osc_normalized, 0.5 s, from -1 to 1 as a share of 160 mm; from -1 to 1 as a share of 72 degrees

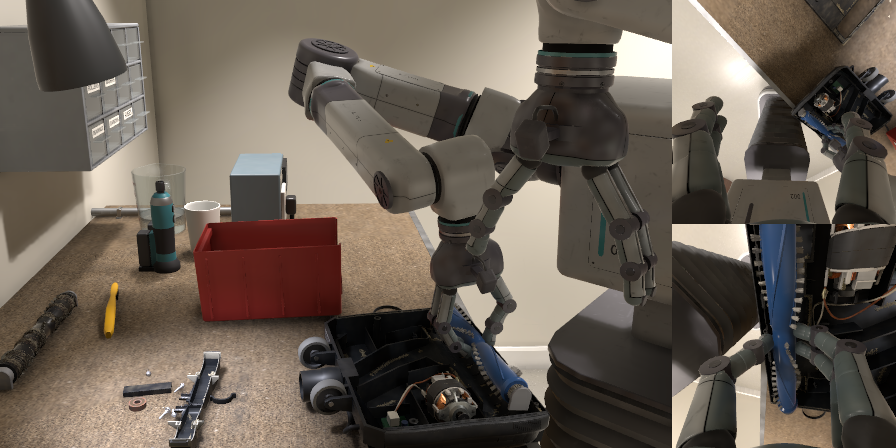R 315 -179 74, -13 11 -99, 80 -57 -17, 20, tips 0 -19 144, 12 17 146, -12 19 147. L 490 -13 281, 0 0 -100, 0 -100 0, 126, tips 0 75 145, 12 -74 147, -12 -74 147. Camera 1005 203 486, -70 -64 -31, -68 74 0

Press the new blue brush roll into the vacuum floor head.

[-0.001, 0.011, -0.022, 0.006, 0.005, 0.000, 0.92, 0.000, 0.000, 0.000, 0.000, 0.000, 0.000, 0.000, 0.000, 0.000, 0.000, 0.000, 0.000, 0.000, 0.000, 0.000, -1.00, 0.000, 0.000, 0.000, 0.000, 0.000, 0.000, 0.000, 0.000, 0.000]
